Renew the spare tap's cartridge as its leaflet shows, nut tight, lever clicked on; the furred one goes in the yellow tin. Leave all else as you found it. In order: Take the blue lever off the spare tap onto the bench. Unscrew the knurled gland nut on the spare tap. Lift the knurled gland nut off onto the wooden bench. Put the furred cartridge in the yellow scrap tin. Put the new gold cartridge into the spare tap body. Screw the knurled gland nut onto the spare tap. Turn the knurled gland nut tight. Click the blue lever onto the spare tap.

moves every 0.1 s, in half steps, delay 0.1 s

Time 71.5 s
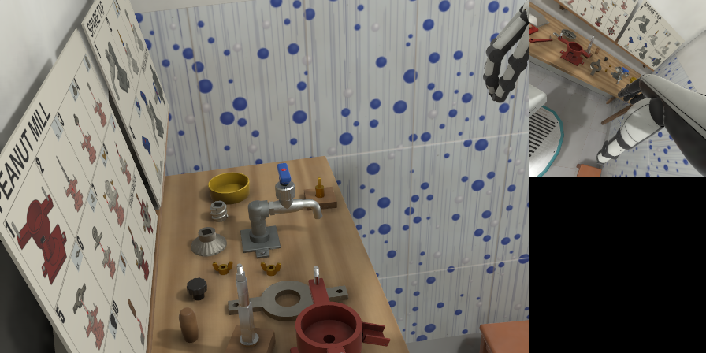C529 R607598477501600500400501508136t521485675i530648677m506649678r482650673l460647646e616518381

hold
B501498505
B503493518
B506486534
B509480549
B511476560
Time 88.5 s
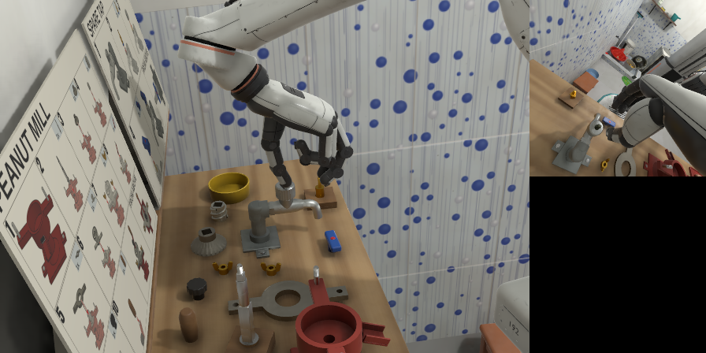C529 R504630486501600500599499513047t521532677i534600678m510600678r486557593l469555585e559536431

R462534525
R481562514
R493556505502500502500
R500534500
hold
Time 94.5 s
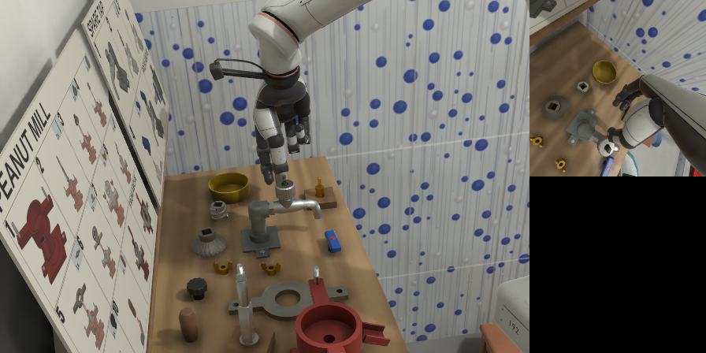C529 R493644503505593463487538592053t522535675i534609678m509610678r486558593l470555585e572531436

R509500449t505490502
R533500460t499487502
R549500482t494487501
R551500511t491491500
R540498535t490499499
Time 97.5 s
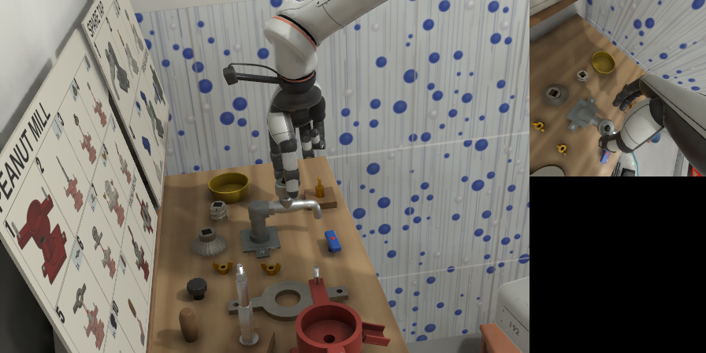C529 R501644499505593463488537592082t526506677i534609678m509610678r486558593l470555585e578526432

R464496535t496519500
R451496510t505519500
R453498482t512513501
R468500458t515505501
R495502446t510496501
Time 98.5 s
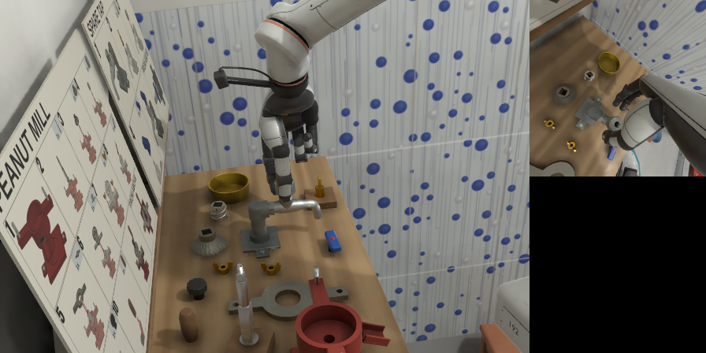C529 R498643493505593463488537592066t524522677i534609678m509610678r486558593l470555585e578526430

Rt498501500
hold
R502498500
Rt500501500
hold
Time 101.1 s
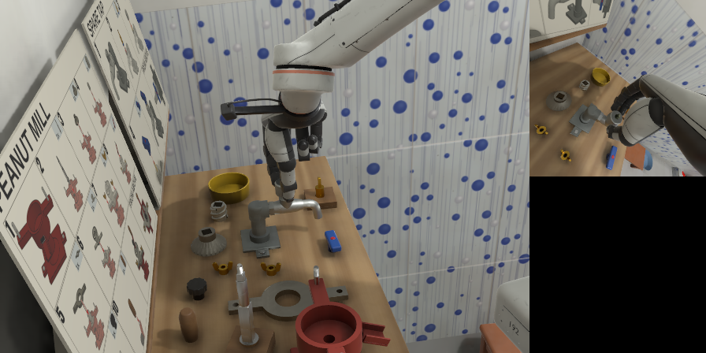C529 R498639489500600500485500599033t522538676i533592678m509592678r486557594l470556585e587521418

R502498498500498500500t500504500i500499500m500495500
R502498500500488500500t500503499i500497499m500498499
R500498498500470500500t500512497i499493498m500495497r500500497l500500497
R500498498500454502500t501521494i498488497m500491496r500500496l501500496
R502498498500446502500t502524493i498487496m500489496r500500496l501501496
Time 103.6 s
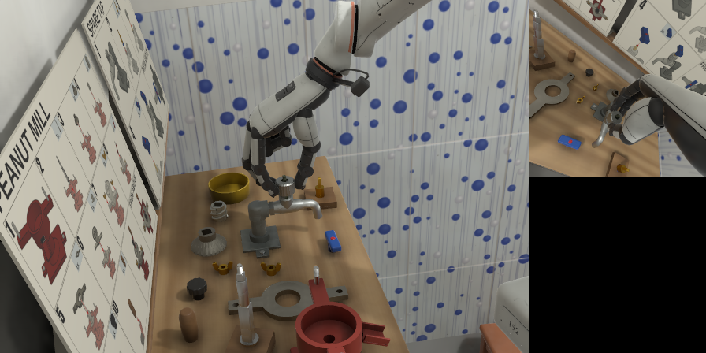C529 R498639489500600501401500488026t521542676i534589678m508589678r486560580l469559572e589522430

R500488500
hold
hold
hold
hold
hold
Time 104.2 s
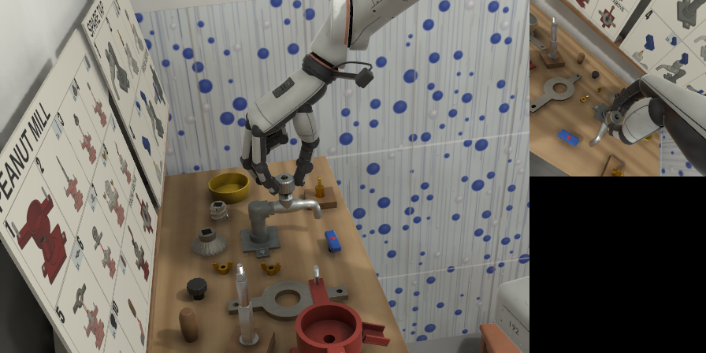C529 R498637489500600500402500479026t522542676i534589678m508588677r486561580l469559572e588523432

R500498498
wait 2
R500478498
R500458498
R500444500
R499448506500506500500
R493478533500530500500
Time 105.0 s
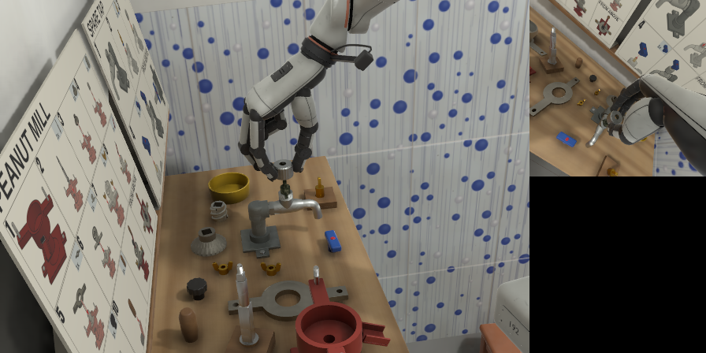C529 R498629489500600500402500480026t522542676i534589678m508588677r486561580l469559572e590522429

R487514563500556500500
R485552572498564500500
R483572568500562500500
R487590550504548501500
R493598533506532501500
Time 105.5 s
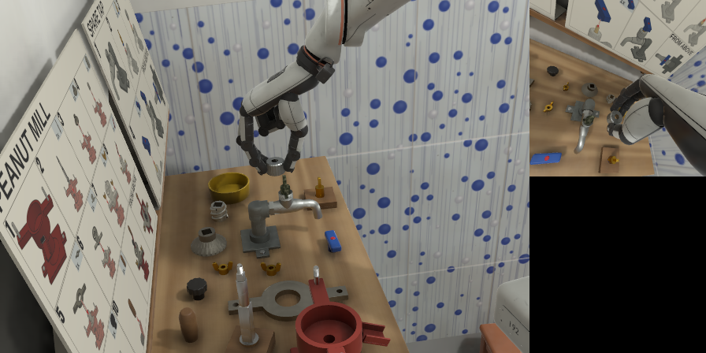C529 R493641506501600498405501532026t522542676i534589678m508588677r486561580l469559572e585525434

R499600514506516501500
R502594502504506501500
R500568498
R500544498
R502522498
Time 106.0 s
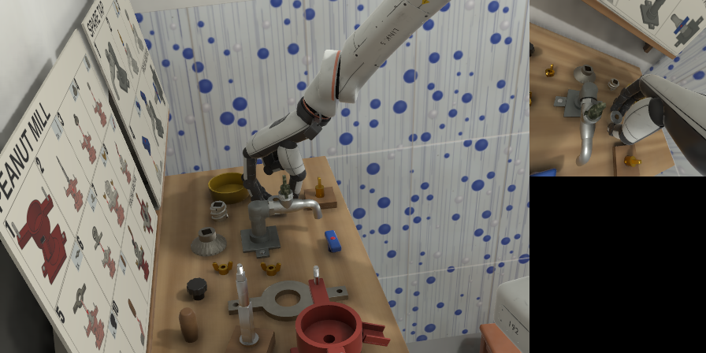C529 R493661509500600499408501539026t522542676i534589678m508588677r486561580l469559572e578530441

hold
hold
hold
Rt501518495i498489496m500492497
R500498498t500506499i499496499m500497499
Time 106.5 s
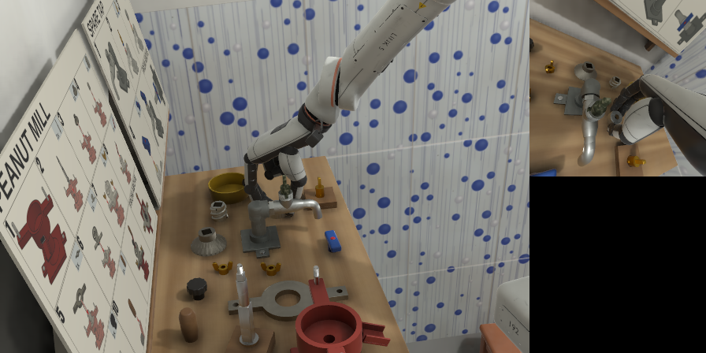C529 R493663509500600500408500539026t522542676i534589678m508588677r486561580l469559572e577531442

Rt500499500i500501500m500501500
Ri500501500m500501500
Rt501499500i500502500m500502500
Rt501498500i500502500m500502500
Rt500495500i500507500m500506500r500499502l500499502
Rt500491500i500510500m500510500r500498506
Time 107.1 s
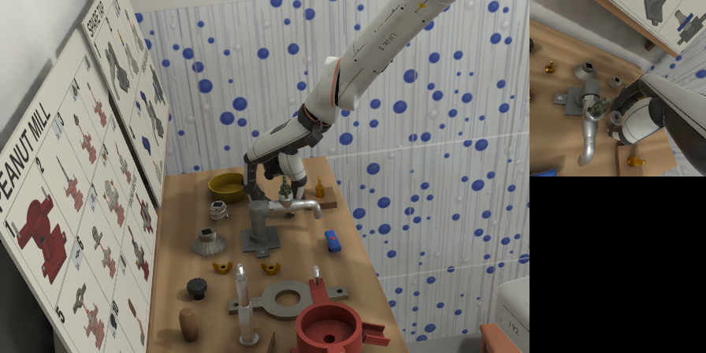C529 R493663509500600500408500539031t522539677i534592679m508591678r486561580l469559572e577531442

Rt499495500i500507500m500508500r500498505l501497507
Rr500498509l501499504
Rl502497505
Rr500499506l501498504
Rl501498504
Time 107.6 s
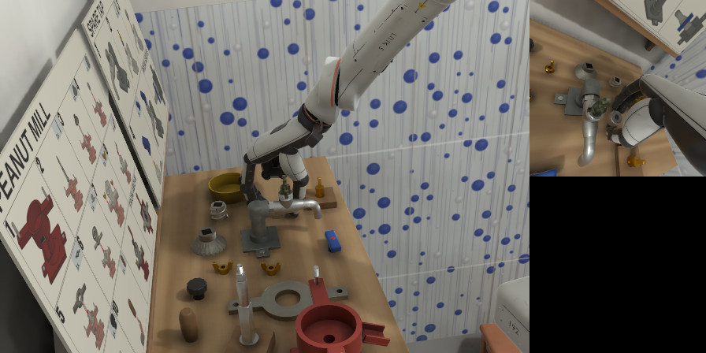C529 R493663509500600500408500539047t521532677i534601679m509601678r486557591l470555580e577531442

R500496498r500500502
R500492498l500501502
R500472498
R500450498
R502438498l500500501
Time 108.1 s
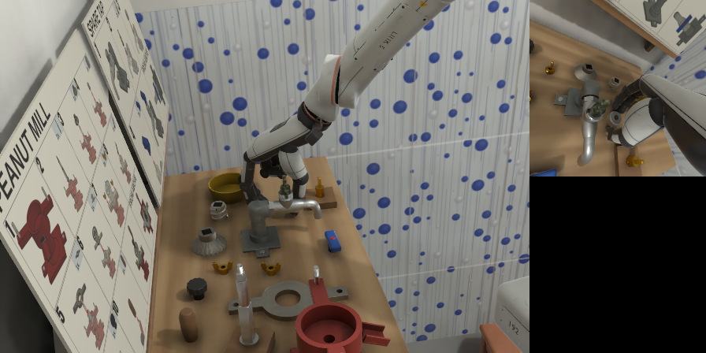C529 R493661509500600500408500539047t521532677i534601679m509601678r486557593l470555584e578530441

R502448498
R500470498
R500490498
hold
hold
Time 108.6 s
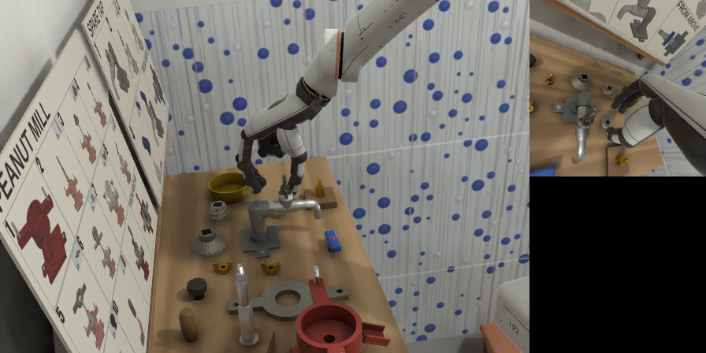C529 R493650509500600500408500539047t521532677i534601679m509601678r486557593l469555585e582527437

Rt500499500i499502500m500499500
Rt500489502i498514502m499487492
Rt500472502i495528502m498472470
Rt500460500i491538499m500465444
Rt501469498i492531496m502477447
Rt500480496i493517495m502492469
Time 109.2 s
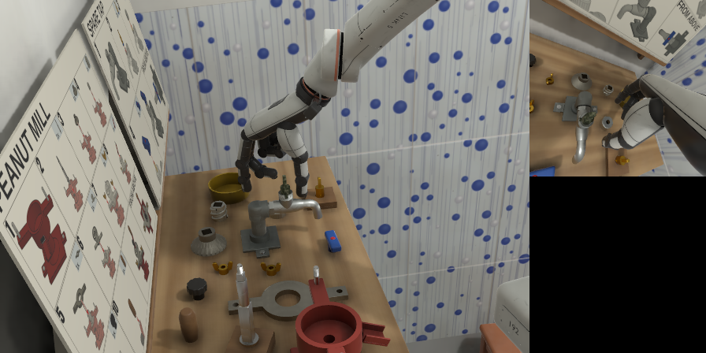C529 R493651509500600500408500539083t521497678i526638680m508564631r486557593l469555585e582527437

Rm501498488
Rm500500493
Rm500501494
Ri500506498
hold
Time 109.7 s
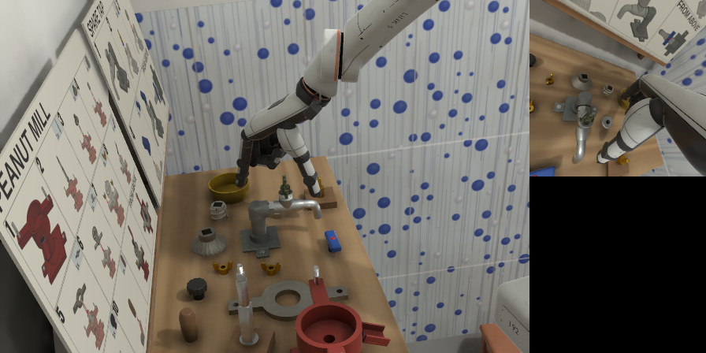C529 R493651509500600500408500539096t521484675i521642678m509561607r486557593l469555585e582527437

hold
hold
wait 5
R501494496t500505501i500499500
R502492492502498500500t500512502i500494501
R504488489502494500500t500516501i500490500
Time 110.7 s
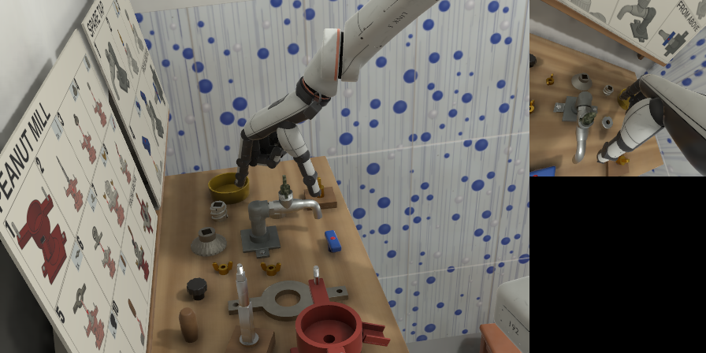C529 R493650508500600500408500538092t521488676i522640679m509562606r486557593l469555585e582527437

R505486487502492502500t500513500i500493498
R505484487500492502500t500511500i500496498
R505484485500492502500t500511500i500495499
R506482483502492502500t500513500i500490500
R506480481502490502500t500511500i500488500
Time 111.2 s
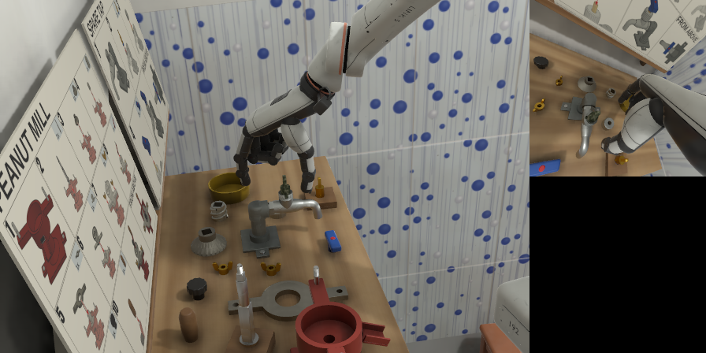C529 R494647505498600501405498532064t522509677i522628678m509562606r486557593l469555585e584525435

R505478478499490504500t500510500i500487500
R507478479499488504500t500510500i500488500
R507476479500488502500t500509500i500488500
R507478477500488502500t500509500i500488500
R507478477499488504500t500509500i500488500
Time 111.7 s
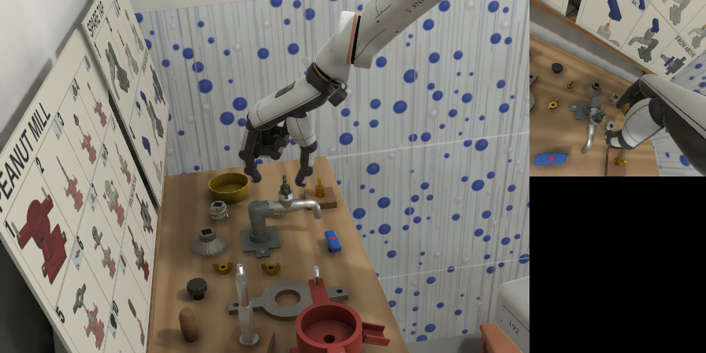C529 R495641500495600502402495521038t521526677i522607678m509562606r486557593l469555585e588523431

R507476479499488504500t500509500i500488500
R507476479500488502500t500510500i500488500
R507478479500488502500t500511500i500488500
R506480481499490504500t500511500i500495500
R506480483499490504500t500500499
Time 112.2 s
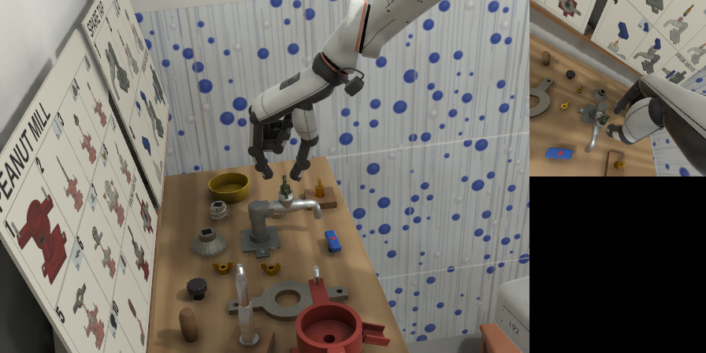C529 R497635494492600502401492510012t522541677i522588678m509562606r486557593l469555585e592521427

R506482483498490502500t500505498i501492498m500500498r500500499l501501499
R506484483498492502500t500501500i500498500m500500499r500500501l501500500
R503492484500492502500
R503500486500492502500t500501501m500500501r500500501
R502508492t500505498i501494498m500500499r500500499l500500499
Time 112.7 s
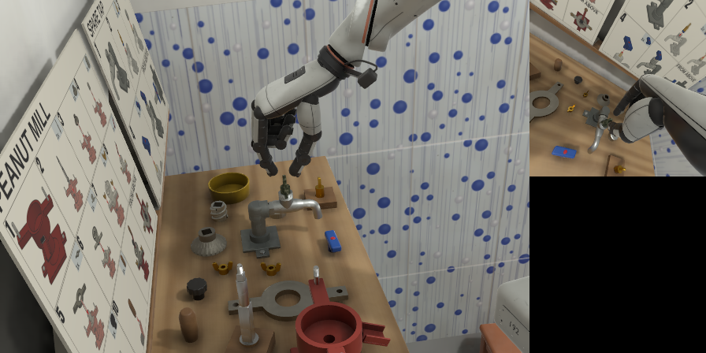C529 R498631490490599501401489502007t522545676i522585678m509562605r486557594l470555585e595520424

R503510497t501514496i502485495m500500496r500500496l500501497
R500508498t500501500i500499500m499500500r499500500l500501500
R500508498t500504500i500498500m500500499r500501499l500500499
R500508498t500499501i500502501m500500496r500501497l500501497
R500508498t500496502i499507502m500500502r500500501l500500501
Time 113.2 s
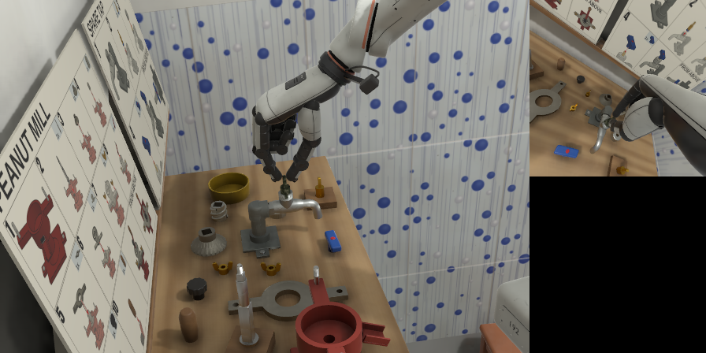C529 R498634489489599500401489501000t522552675i523578676m509562603r486557592l470556583e594520425

R500506498t500494502m500500503
R502506498
Rm500500501r500500501
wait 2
Rt500507500i501494500
hold
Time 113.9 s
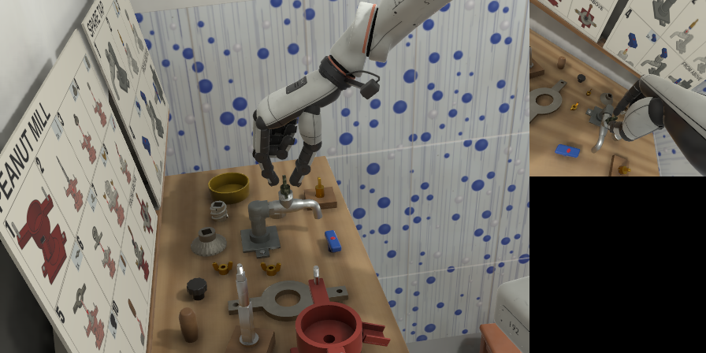C529 R498636489489599500401489501006t522547677i522586678m509562605r486557594l469556584e594520426

Rt499507500i500494500
Rt499506500i500494500
Rt500506500i501494500
R500500500t501508497i501492497
Rt503522491i504478490m500500496r500501497l501500497
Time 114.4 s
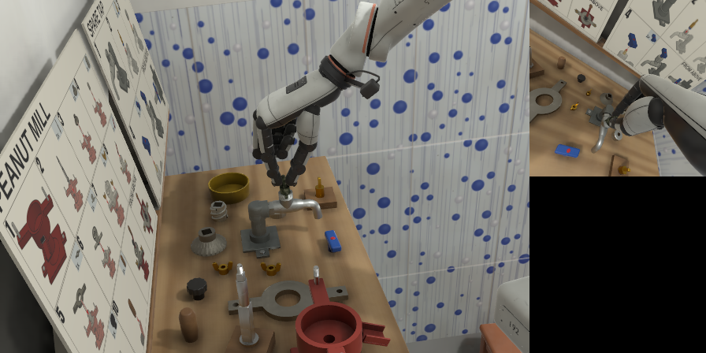C529 R498635489489599500401489501000t521555678i523579680m509562605r486557594l469556584e594520426

Rt505535483i507465482r500500496l501501496
R500488498t505539482i508463481m500500495r500500496
R500472498i508463481m500500495r500500496l501501496
R495458505500504500500r500500496
R486456517500510500500m500500496r500501496l500501497
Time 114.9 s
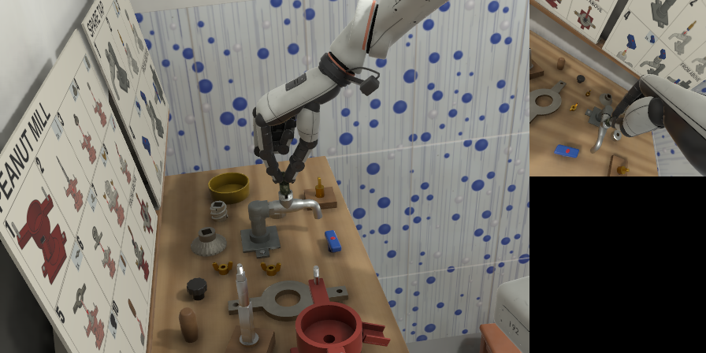C529 R498633489489599500401489501000t521557676i523577678m509562599r486557589l470557580e594520425

R473474539500520500500m500500496r500501496l500501497
R456504562500532500500
R445528576500540500500m500500496r499501496l500501497
R444534582502544500500
R447530575504540501500m500501496r500501497l500501497
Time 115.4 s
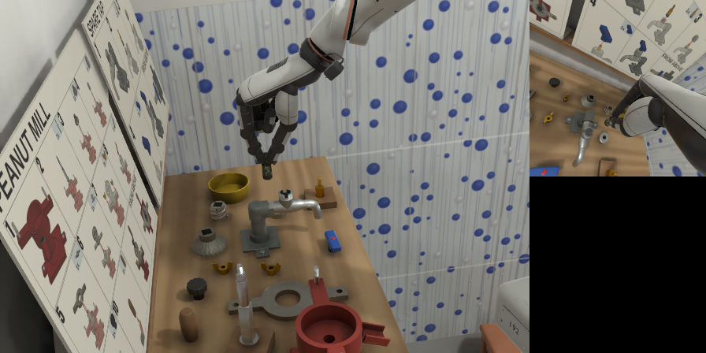C529 R489630502490600502403490524000t521557676i523577678m509563594r486558583l470558575e589522429

R453526566505536503500
R459522559505532503500m500501498r500502498
R462520551504530501500
R465518548504528501500
R468516544504524501500
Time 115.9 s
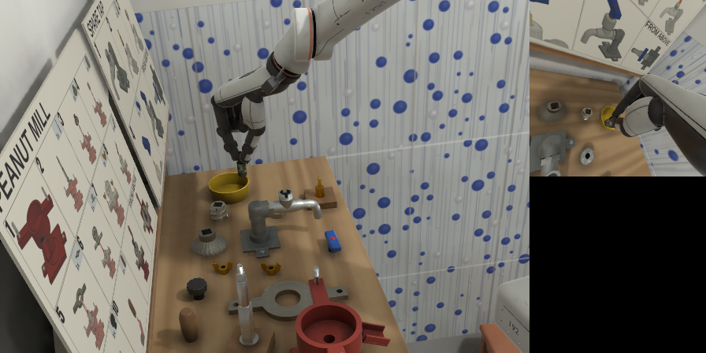C529 R476638520492600505416491554000t521557676i523577678m509564590r486560579l469559572e577529439

R470514543504522501500
R471514539504522501500
R477514532504520501500
R488508518
hold
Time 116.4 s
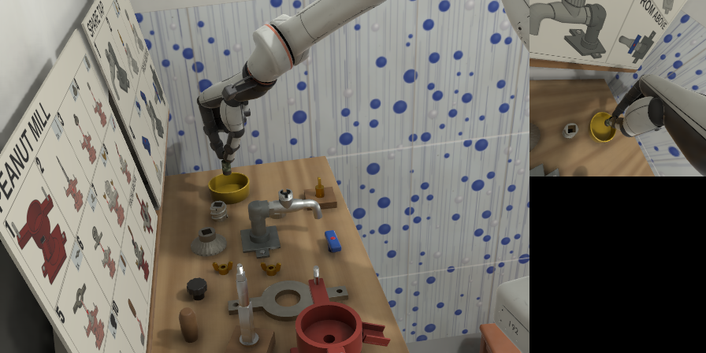C529 R468643531493600507429490570000t521557676i523577678m509564590r486560579l469559572e568536444

hold
hold
R502498498502500500500
hold
R502510498
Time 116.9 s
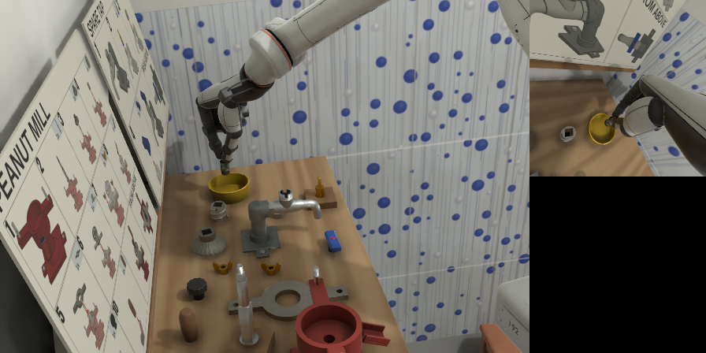C529 R467643532493599508430489570000t521557676i523577678m509564590r486560579l469559572e568537444

R502530500
R502544498
R502544498
R502534498
R502524498
